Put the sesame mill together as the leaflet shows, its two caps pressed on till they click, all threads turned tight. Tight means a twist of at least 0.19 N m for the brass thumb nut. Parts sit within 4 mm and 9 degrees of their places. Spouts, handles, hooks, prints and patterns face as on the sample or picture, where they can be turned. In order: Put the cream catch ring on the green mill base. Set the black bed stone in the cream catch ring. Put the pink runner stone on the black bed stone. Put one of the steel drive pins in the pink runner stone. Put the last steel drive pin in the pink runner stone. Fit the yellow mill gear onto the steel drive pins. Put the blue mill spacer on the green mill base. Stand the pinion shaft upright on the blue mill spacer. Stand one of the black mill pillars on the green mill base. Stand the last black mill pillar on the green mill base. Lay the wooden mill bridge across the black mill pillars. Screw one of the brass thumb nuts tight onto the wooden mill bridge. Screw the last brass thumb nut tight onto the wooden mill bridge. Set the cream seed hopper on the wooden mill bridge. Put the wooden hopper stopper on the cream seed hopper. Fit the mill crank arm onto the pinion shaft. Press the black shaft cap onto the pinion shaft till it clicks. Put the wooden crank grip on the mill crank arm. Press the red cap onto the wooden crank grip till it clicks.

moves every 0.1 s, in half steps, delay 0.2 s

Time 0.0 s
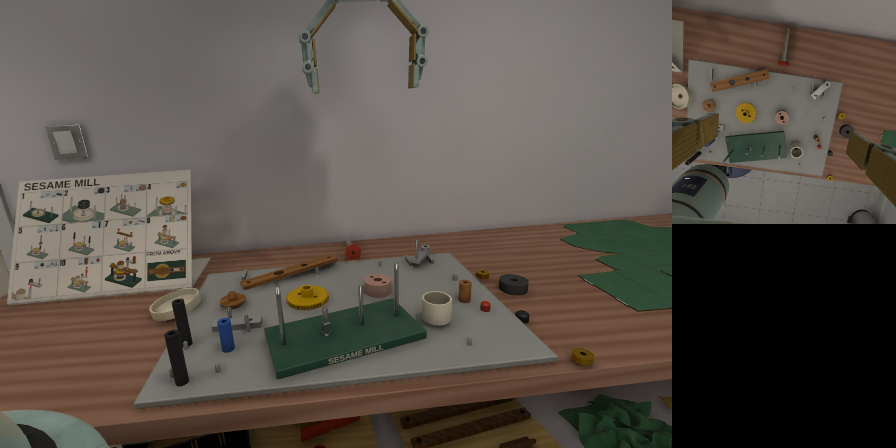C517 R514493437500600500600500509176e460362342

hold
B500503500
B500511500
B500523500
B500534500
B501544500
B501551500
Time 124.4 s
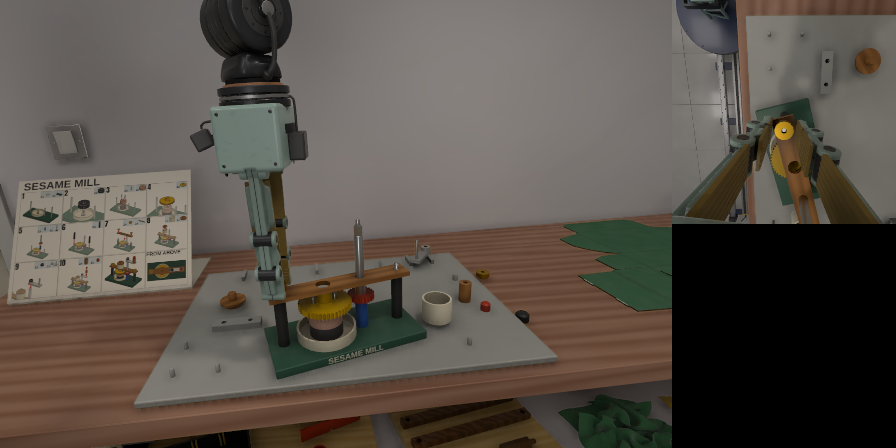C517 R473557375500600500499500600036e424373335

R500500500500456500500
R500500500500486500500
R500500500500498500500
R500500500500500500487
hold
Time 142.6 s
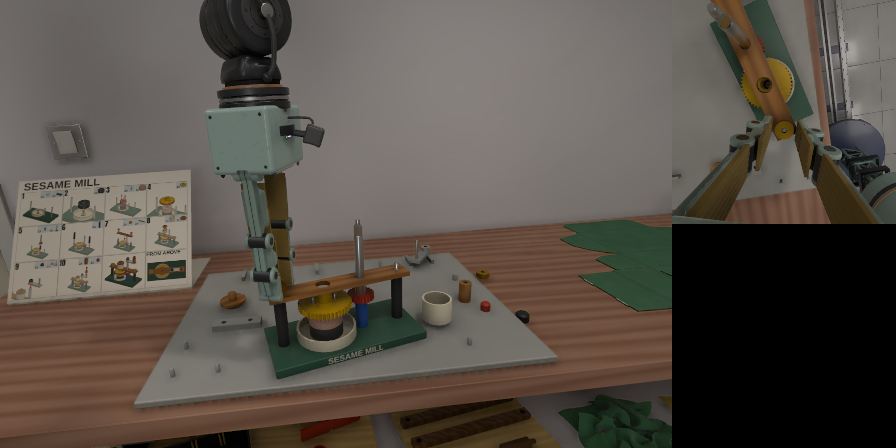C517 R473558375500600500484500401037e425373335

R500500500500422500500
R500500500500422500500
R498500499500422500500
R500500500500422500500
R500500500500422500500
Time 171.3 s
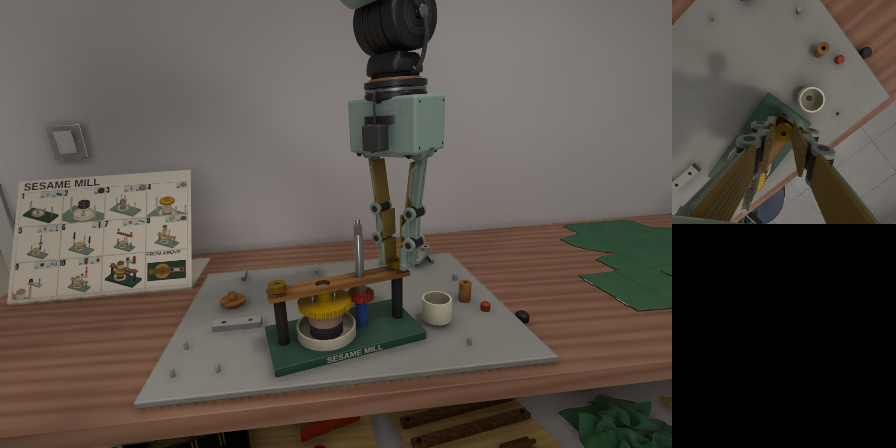C517 R521557391501600500566500425025e449392342

R500502497502578501500
R500502497502580501500
R500502497502580501500
R498502496502578501500
R497502497502578501500
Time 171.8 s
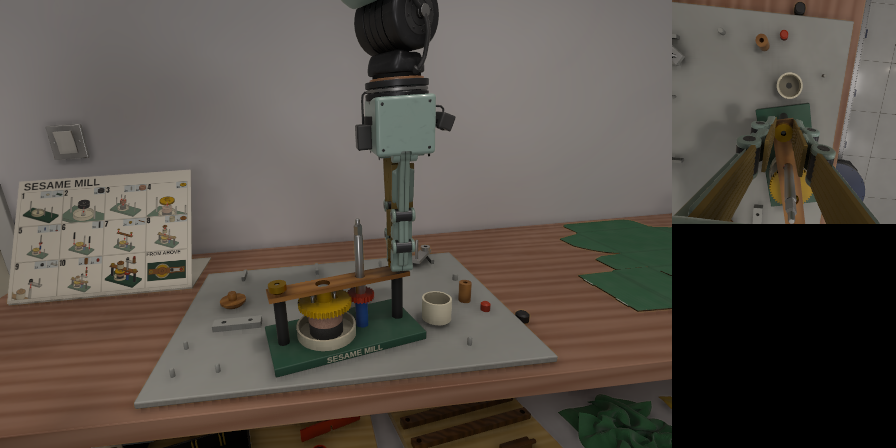C517 R521557390501600500496500400025e449392342

R497502497502580501500
R497502497502580501500
R497502497502580501500
R496502499500578500500
R496502499500578500500
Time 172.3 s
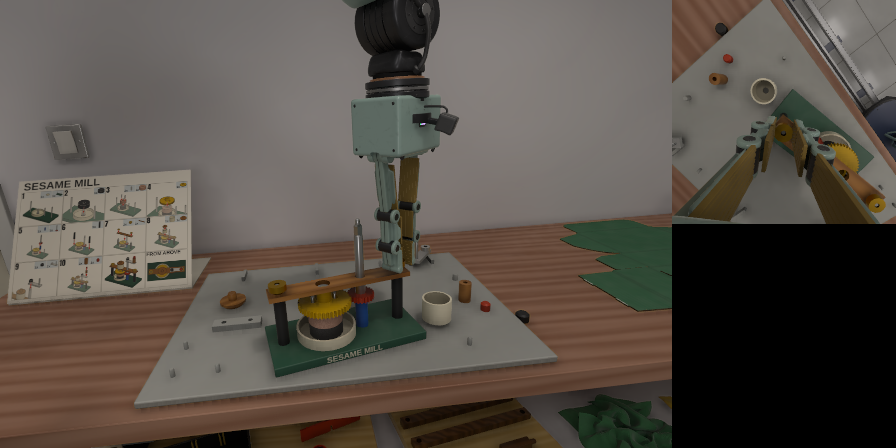C517 R521557389500600500428500431025e449392341

R496502499500580500500
R496502499500580500500
R497502500502578501500
R496502502502578501500
R496502502500580500500
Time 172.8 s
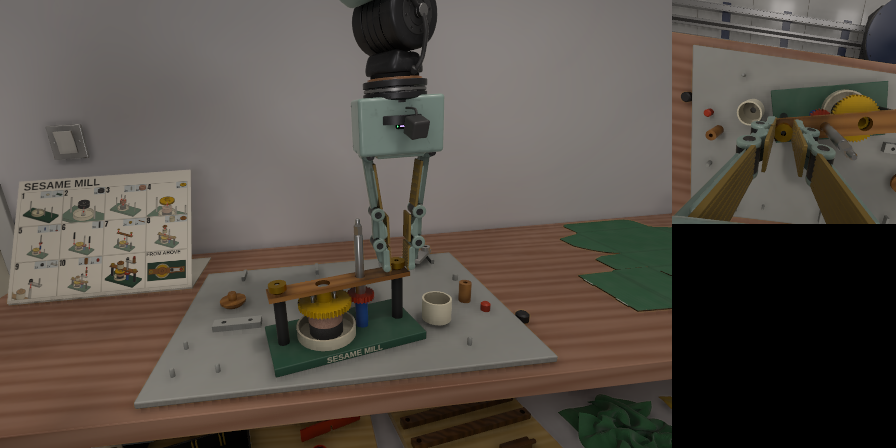C517 R520557389500600500400500500025e449391341

R496502502500580500500
R497502503502574501500
R499502502500544500500
R500502500500514500500
hold
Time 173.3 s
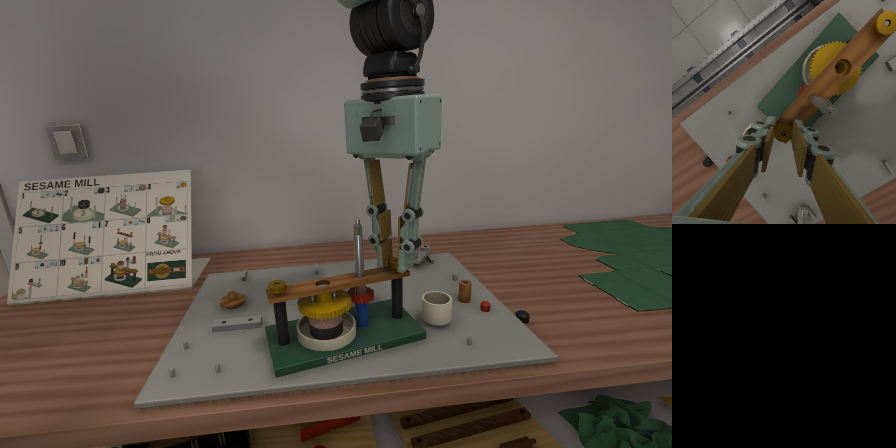C517 R519557389501600500426500568025e449391341

hold
R500502500500500500511
hold
hold
hold
hold
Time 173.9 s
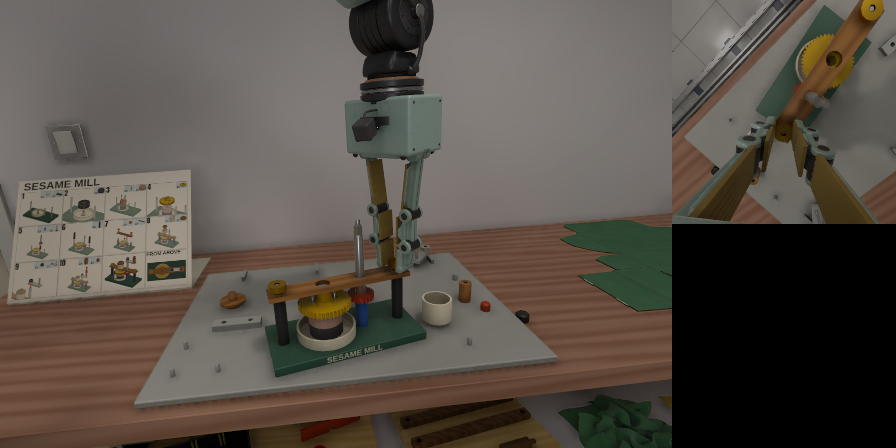C517 R519557390501600500432500573026e448391342

hold
R500500500500480500500
R501500498500448500500
R503500500500428500500
R503500500500422500500
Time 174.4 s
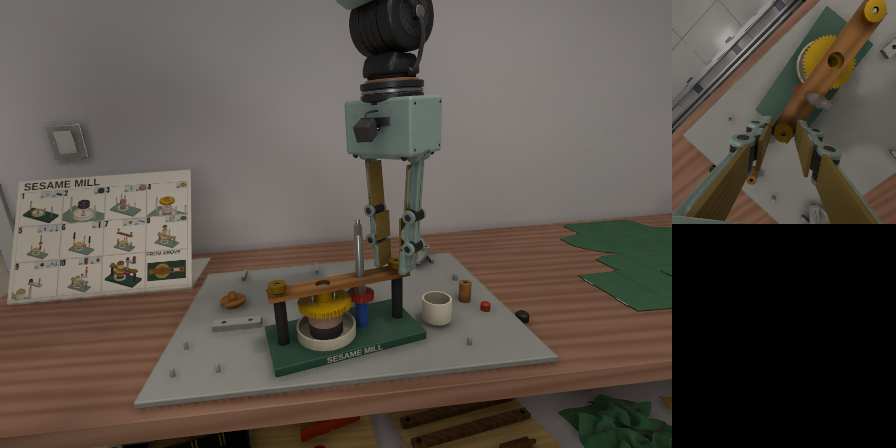C517 R519558389501600500427500568036e449391342

R503500500500420500500
R503500500500420500500
R503500500500420500500
R502500501500420500500
R502500501500422500500
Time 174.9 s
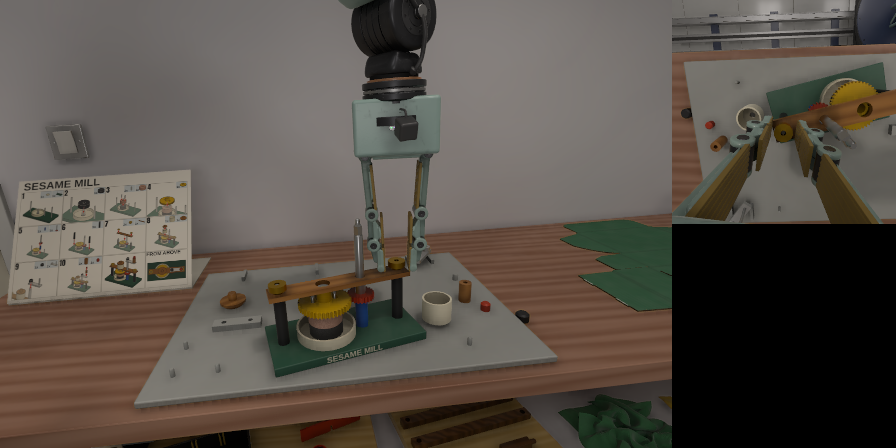C517 R520558389500600500400500502036e449391341

R503500503500422500500
R503500503500420500500
R502500501500420500500
R502500501500420500500
R500500503500422500500
